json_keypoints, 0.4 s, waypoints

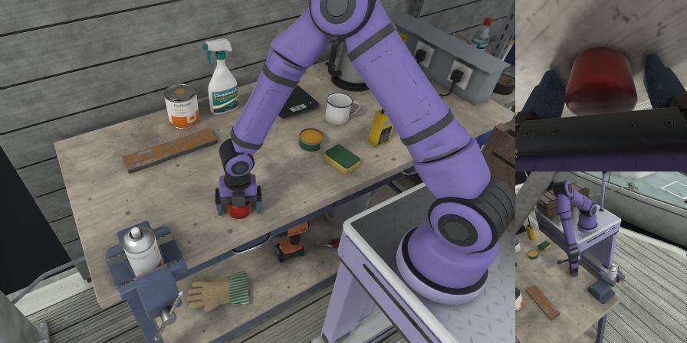R 540 -484 916, 0 -1 -100, -91 42 0, 94. Camera 831 146 1737, -35 -62 -70, -87 49 0
{"arm": {"points": [540.5, -483.3, 1035.6, 592.3, -507.8, 915.8, 488.6, -460.4, 915.5]}}

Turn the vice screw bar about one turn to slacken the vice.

{"arm": {"points": [545.1, -463.7, 1087.8, 595.3, -496.5, 970.2, 494.2, -453.4, 966.4]}}
